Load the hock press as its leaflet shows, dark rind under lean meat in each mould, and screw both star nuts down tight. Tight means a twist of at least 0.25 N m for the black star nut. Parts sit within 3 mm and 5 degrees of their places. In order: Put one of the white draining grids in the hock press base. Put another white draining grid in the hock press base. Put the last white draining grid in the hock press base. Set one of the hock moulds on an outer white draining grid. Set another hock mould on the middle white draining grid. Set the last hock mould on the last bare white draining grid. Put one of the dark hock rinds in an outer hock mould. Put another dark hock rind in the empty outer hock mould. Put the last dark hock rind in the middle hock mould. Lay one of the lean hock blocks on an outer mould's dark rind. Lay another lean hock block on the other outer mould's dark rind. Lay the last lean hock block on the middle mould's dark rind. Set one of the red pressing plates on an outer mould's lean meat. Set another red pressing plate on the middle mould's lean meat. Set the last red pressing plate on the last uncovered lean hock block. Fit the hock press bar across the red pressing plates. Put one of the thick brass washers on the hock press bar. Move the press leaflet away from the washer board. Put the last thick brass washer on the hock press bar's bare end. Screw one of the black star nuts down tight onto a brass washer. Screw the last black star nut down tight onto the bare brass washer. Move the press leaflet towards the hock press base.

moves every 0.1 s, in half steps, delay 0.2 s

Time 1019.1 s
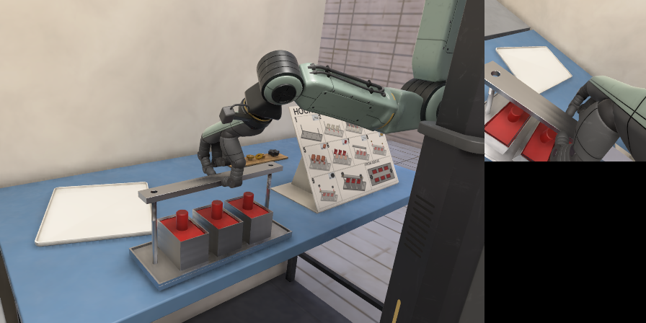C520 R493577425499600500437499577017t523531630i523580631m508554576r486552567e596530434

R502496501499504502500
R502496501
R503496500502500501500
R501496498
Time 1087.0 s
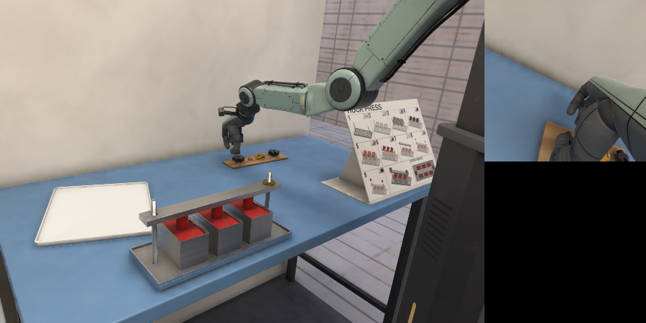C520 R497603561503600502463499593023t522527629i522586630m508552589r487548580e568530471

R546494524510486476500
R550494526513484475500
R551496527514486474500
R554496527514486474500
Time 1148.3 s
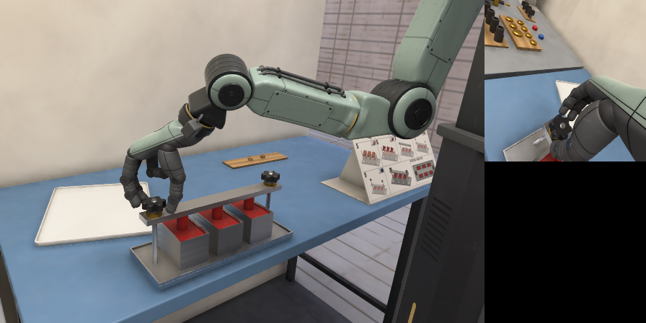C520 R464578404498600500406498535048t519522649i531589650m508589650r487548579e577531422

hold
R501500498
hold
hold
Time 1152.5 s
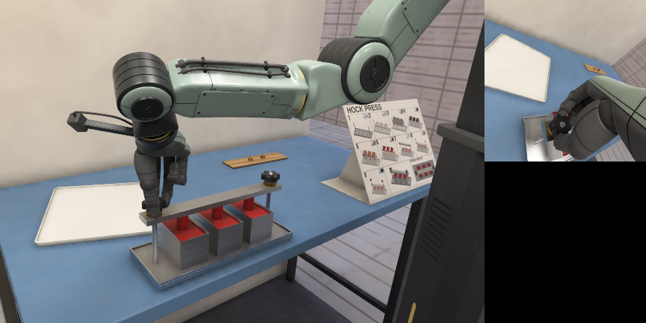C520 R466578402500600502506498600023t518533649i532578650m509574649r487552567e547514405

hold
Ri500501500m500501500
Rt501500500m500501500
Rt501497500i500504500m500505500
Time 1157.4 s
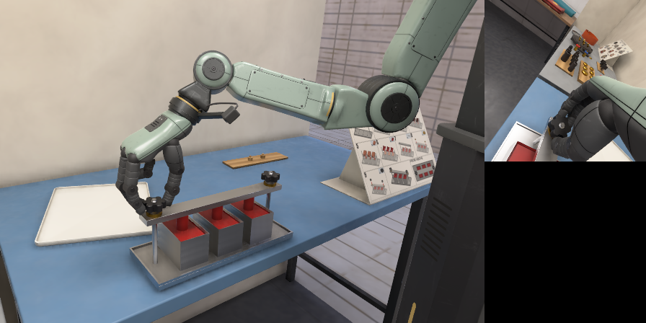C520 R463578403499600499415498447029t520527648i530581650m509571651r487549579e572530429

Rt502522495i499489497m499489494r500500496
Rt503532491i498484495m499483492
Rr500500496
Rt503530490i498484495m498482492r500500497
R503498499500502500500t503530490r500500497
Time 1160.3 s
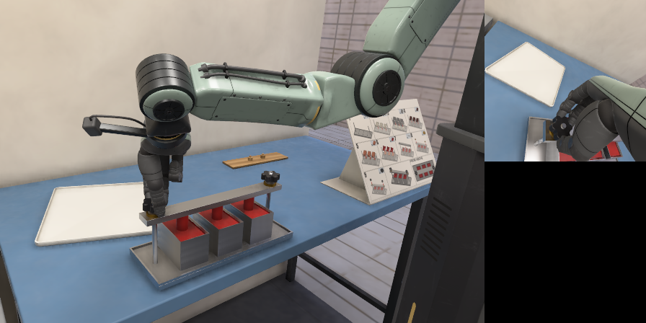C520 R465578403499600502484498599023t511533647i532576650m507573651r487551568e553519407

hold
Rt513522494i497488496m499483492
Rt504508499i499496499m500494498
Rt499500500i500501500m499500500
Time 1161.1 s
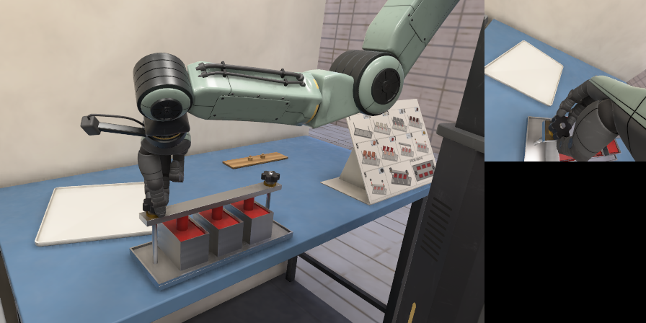C520 R466578403499600502486498599028t511531648i533580650m508576652r487551568e553519407

Rt503493500i499505499m500506498r500499503
R501500498500500500500t505492501i499509500m500513498r500498507
Rt505493501i498511500m500514498r500497508
Rt504497501i498507500m500508500r500498507
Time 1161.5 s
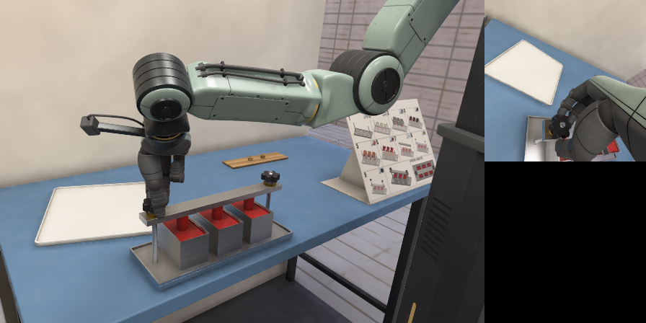C520 R466578402500600502486498599040t514525648i533586649m508583650r487550571e553518407

Ri499501500m500502500r500499505
R500496500t502501500i500497500
R499482502m500499500r500500502
R500468507502496501500
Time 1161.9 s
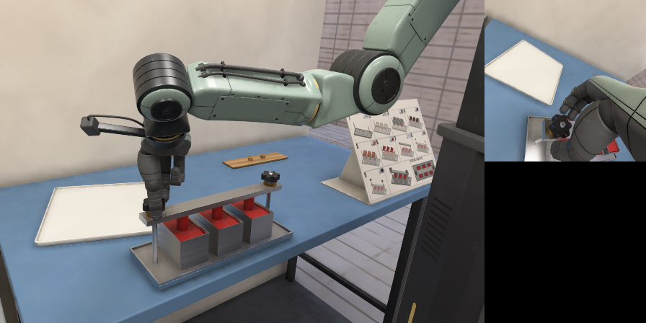C520 R466578402500600502486498599050t518522649i531591650m508591650r487548579e553518407

R514462516502484501500
R529464525500472500500
R542474535498462499500
R550484541500454500500
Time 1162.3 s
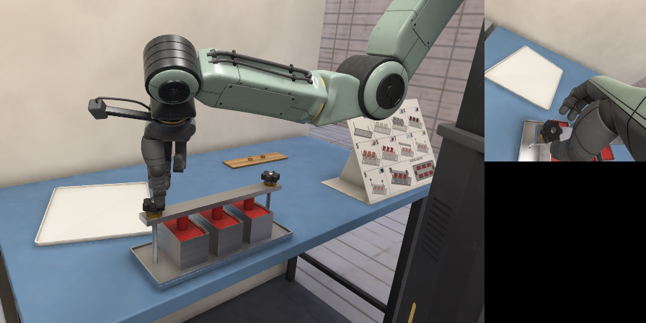C520 R468570405499600502475498597049t519522648i531590650m508590650r487548580e559523411

R555492544500448500500
R559494549500444500500
R561496553500442500500
R564496552500442500500
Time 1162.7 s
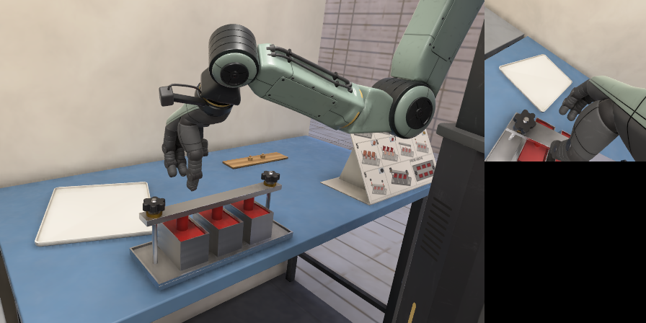C520 R480567415499600501440498580049t519522648i531590650m508590650r487548580e581532422

R563496551500442500500
R559496549502444501500
R555496544502448501500
R550496541500454500500
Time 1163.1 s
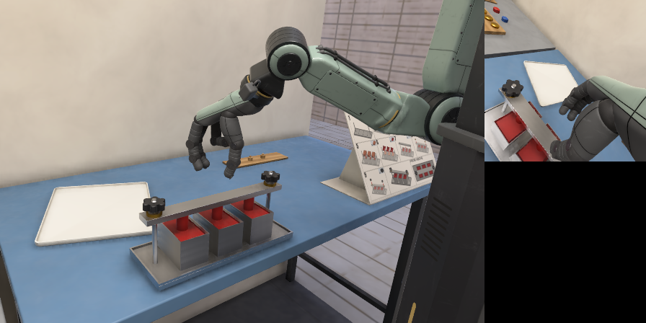C520 R494566426498600501411498546049t519522648i531590650m508590650r487548580e604535431

R548496540501456498500
R547498539501456498500
R547500539500456500500
R547502539500456500500
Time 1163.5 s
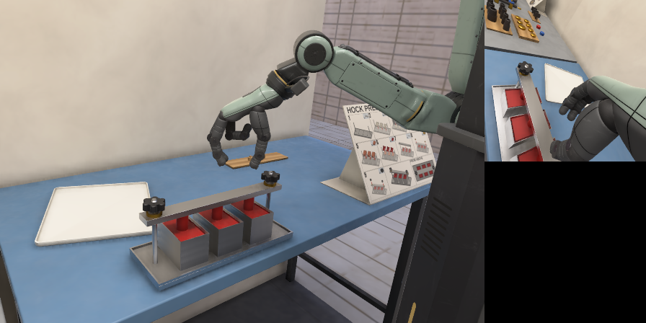C520 R505565435498600500401498512049t519522648i531590650m508590650r487548580e618535429

R545504538501456498500
R546510536501456498500
R543518534501460498500
R536528532501464498500
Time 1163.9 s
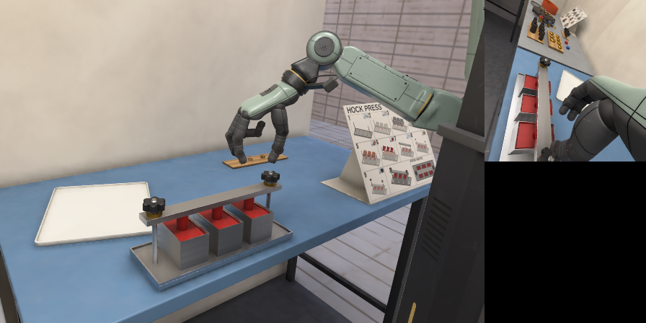C520 R515566443498600500403498478049t519522648i531590650m508590650r487548580e621534424

R524538522501476498500
R511546509499490497500
R503540502
R500530500
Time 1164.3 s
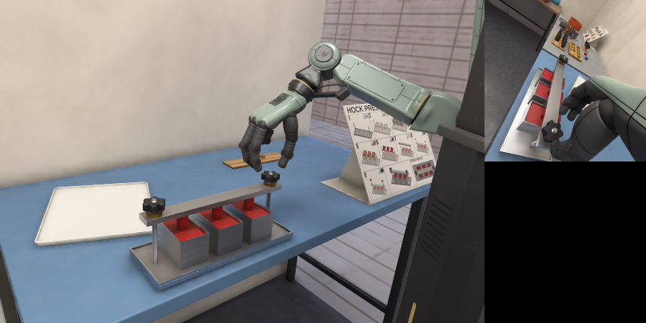C520 R521574448498600499408498460049t519522648i531590650m508590650r487548580e619534421

R500516500
hold
R500500500
hold
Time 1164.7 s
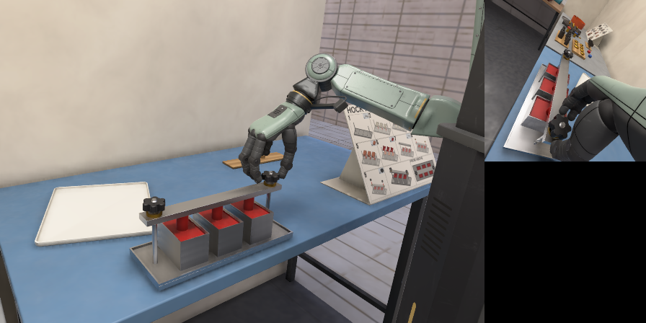C520 R521578448499600499408499460049t519522648i531590650m508590650r487548580e620534421

R500500500500498500500t500498500i500502500m500502500
R500500500500476500500
R498500499500450500500
R498502499500438500500
R497500498500434500500
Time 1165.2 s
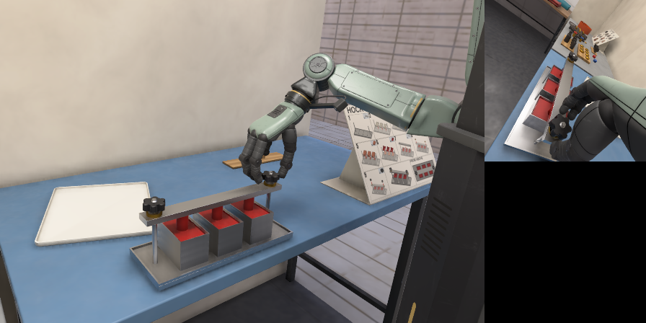C520 R521578448499600499418499443052t519521648i531592650m508592650r487548580e615535424

R497500498501432498500
R499500497499432497500
R499498497498432499500
R498500496500434500500
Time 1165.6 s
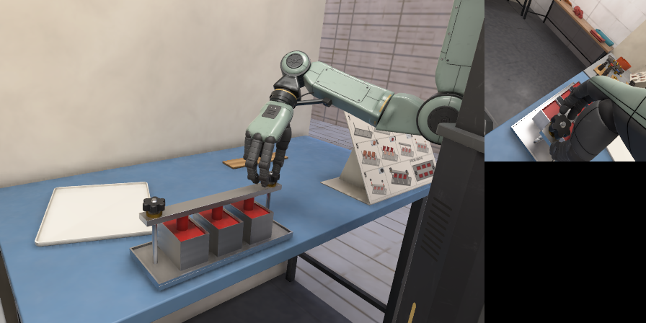C520 R520578447499600499456499410052t519520648i531592650m508592650r487548580e601535432

R497502498500456500500
R498502499499484497500
hold
hold
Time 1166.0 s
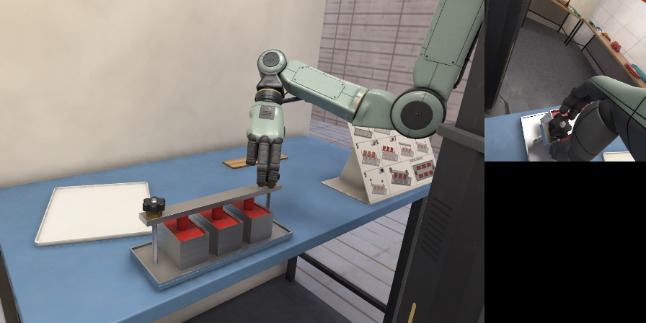C520 R520579447499600499487499401052t519520648i531592650m508592650r487548580e593535437

hold
hold
Rt500503500i500498500m500497500
Rt500505500i500496500m500495500
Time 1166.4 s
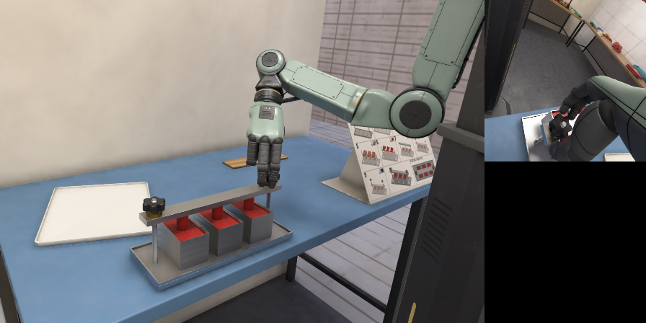C520 R520579447500600499487499401052t519520648i531592650m508592650r487548580e593535437

hold
Rt500504500i500496500m500495500
Rt500504500i500496500m500495500
Ri500496500m500495500
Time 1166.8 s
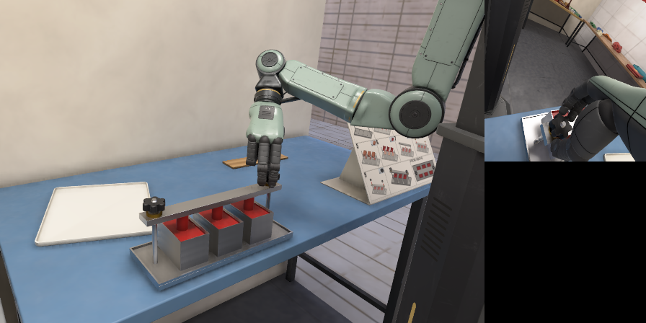C520 R520579447500600499487499401043t519525648i531587650m508587650r487548580e593535437

Rt500503500i500496500m500495500
Rt500504500i500496500m500495500
Ri500496500m500495500
Rt500504500i500496500m500495500
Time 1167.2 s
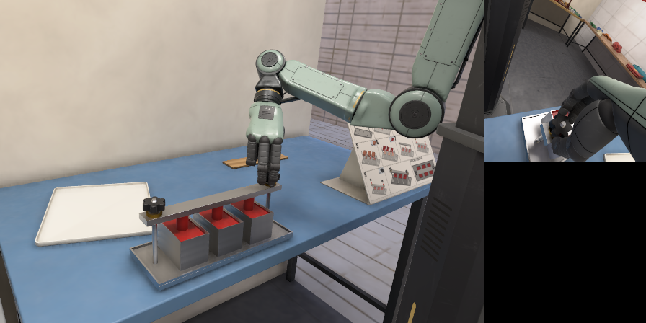C520 R520579447500600499487499401033t519529649i531582650m508580650r487548580e593535437

Rt500499500i499501500m500495500
Rm500495500
Rm500495500
Rm500494500
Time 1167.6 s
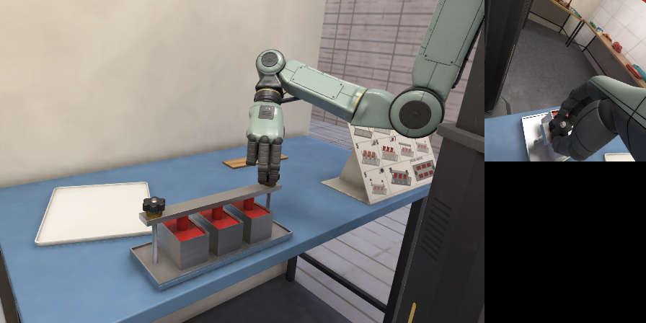C520 R520579447500600499487499401030t519529649i531582650m508575650r487548580e593535437

Ri500501500m500494499
Rt501510498i500497499m500495497r500500499
Rt502522495i499491498m499491495r500500497
Rt503532490i499485496m499486492r500500496
Rt503525493i499489498m499487494
Rt502523493i499491498r500500497
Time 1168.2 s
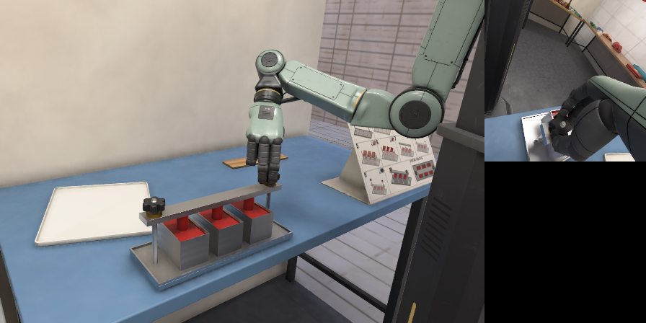C520 R520579447500600499487499401025t519532648i531580649m508572650r487548577e593535437

R502496501500508500500t503526492i498490497m499486493r500500497
R502496501500530500500t503529490i498488496m499485492r500500497
R502496504500550500500r500501497
R501496506500558500500t507529491i498489497r500501497
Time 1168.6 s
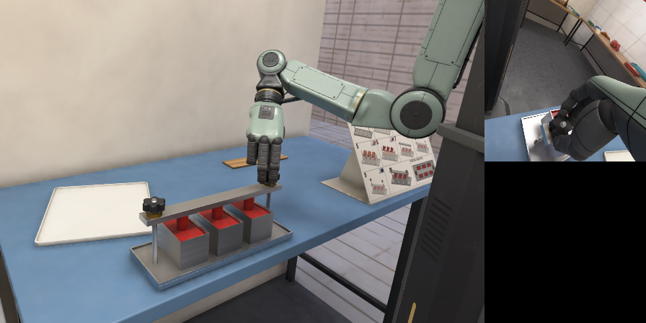C520 R520579447500600499477499403024t516533648i531579649m508573650r487548573e595535436

R500496504501550503500m500481492r500501497
R497496505501528503500t515527492m499480491r500501497
R497496505502510501500
Rt519525492i496488496m498478490r500501498
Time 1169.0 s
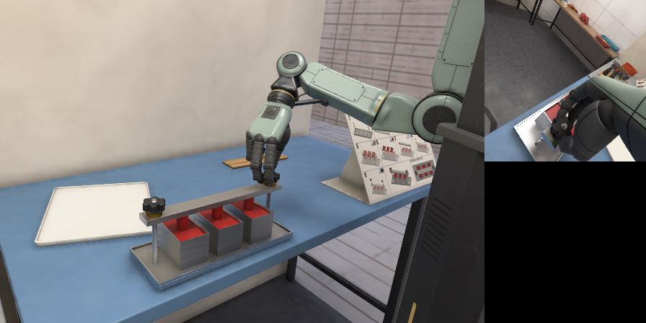C520 R521578447499600498448498414022t508536647i532579649m509576651r487550569e603535431

hold
Rt512515497i498491498m500487495
R505500503t499503499i501497499m499499499r500500501
Rt495500499i501498500m499503501
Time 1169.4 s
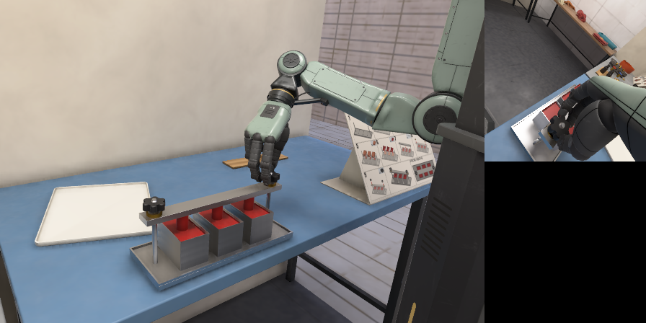C520 R519578447499600499447499415022t514536647i531582650m508573650r487551567e603535431

Rt495500499i501498499m500503500
Rt497499499i500498499m500502500
Rt499499500m500501500
Rt500496500i500501500m500504500
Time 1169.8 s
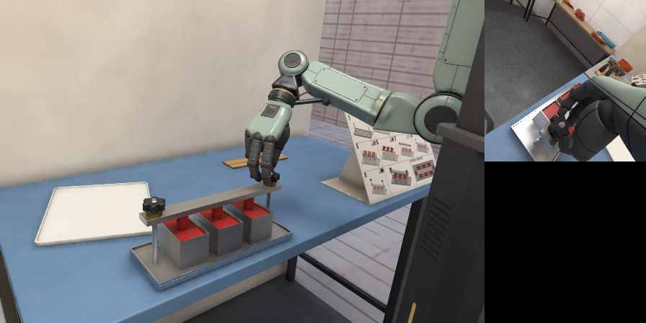C520 R520578448499600499446499416027t509535646i533584650m507578651r487551568e604535431

Rt505491501i499506500m501511499r500498505
Rt508489501i499511500m501514498r500499506
Rt508492502i498509500m501509499r500499507
Rt505496501i499503500m500502500r500499506
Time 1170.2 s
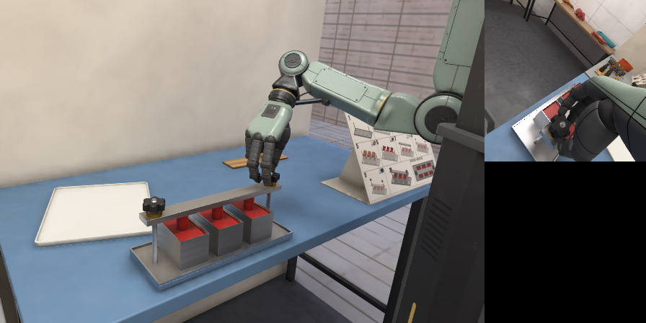C520 R520578448499600499446499416043t513527647i532590650m508588650r487549573e604535431

Rt503499501i499498500r500499505
R501494498i500497500
R502480497500498500500i500497500
R504468500t501500500
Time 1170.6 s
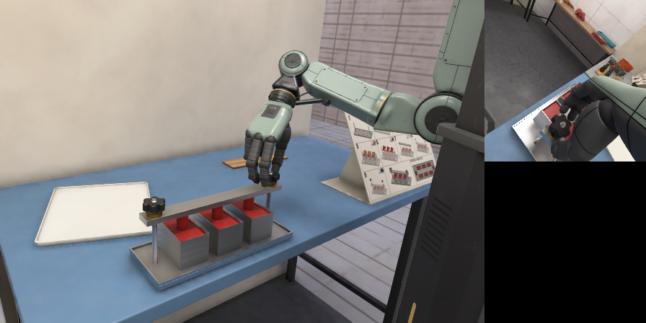C520 R520578447499600499447499415049t518523649i531592650m508590650r487548579e604535431

R508458517498504499500i500498500
R513458539498514499500
R524468564500524500500
R532480581501528498500
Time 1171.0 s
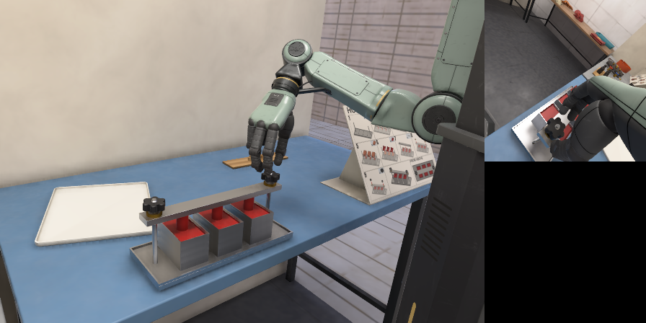C520 R522569451499600498443498418048t519523649i531590650m508590650r487548579e603535432

R534488585501530498500
R531498578501530498500
R523510561501524498500
R515516540501514498500
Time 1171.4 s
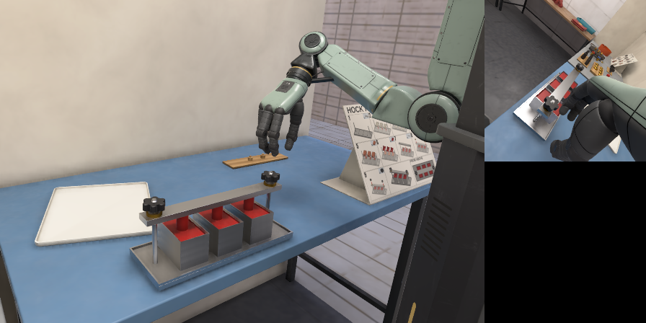C520 R529566469499600498426498433048t519523649i531590650m508590650r487548579e603535432

R507510519
hold
hold
hold
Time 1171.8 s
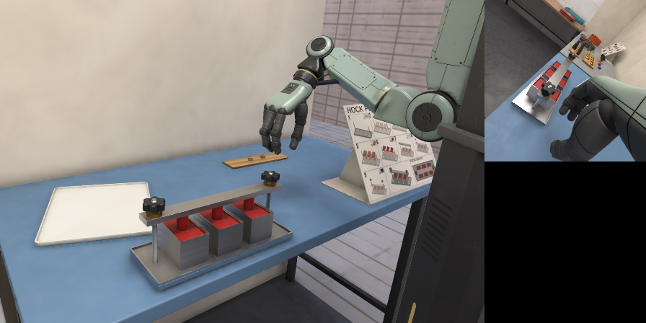C520 R531568475499600498422498437048t519523649i531589650m508590650r487548579e602535433

B494500499
B481500498
R500500496 B467500497
B459500496
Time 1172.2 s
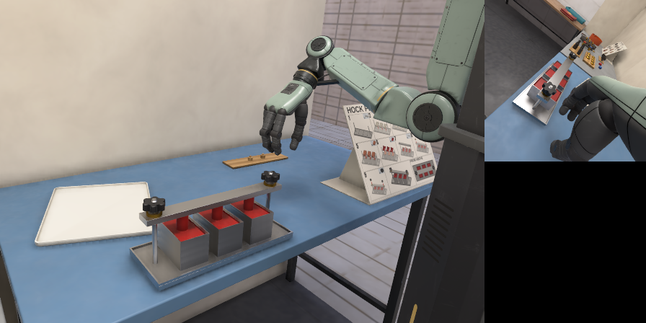C520 R532569472499600498422498437048t519523649i531589650m508590650r487548579e603535429

B458500495
B465500496
B476500497
hold
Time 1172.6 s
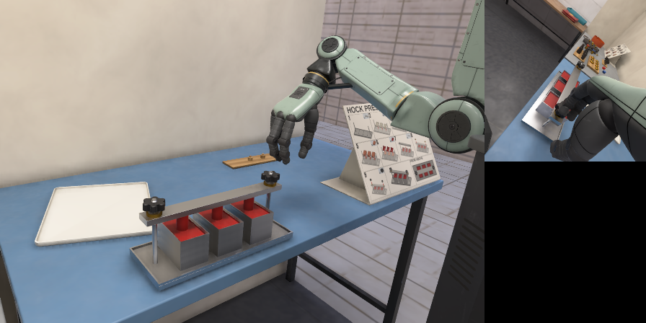C520 R536568453499600499421499438048t519523649i531589650m508590650r487548579e606535412

hold
hold
hold
hold
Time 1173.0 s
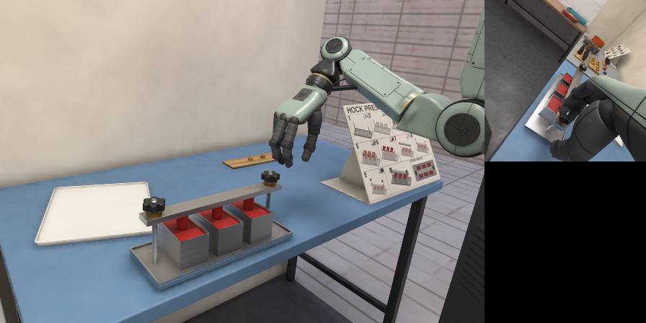C520 R536569453499600499421499439048t519523649i531589650m508590650r487548579e606535410

R503482502502502501500t500502500i500499500m500498500 B500500500
R511464513502506501500t500505500i500496500m500495500
R524456531503512499500
R536456545504520500500t500504500i500496500m500495500
